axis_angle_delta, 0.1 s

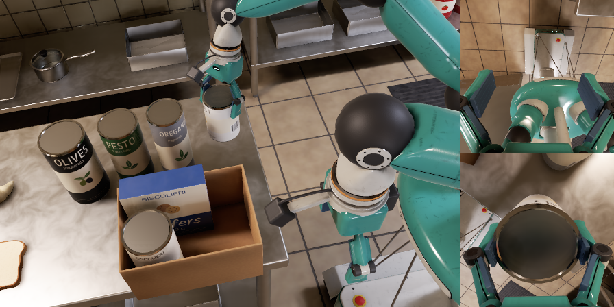R 595 -335 1063, 19 17 -97, 67 -74 0, 78. L 490 132 1241, 0 0 -100, 0 -100 0, 96. Camera 652 375 1796, -6 -61 -79, -98 18 -7

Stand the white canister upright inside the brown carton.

right position: -0.1 0.9 1.3; rotation: 0.00 0.02 -1.00 2.0; gripper: 6.8
left position: -0.1 0.0 0.1; rotation: -0.21 -0.98 -0.03 0.1
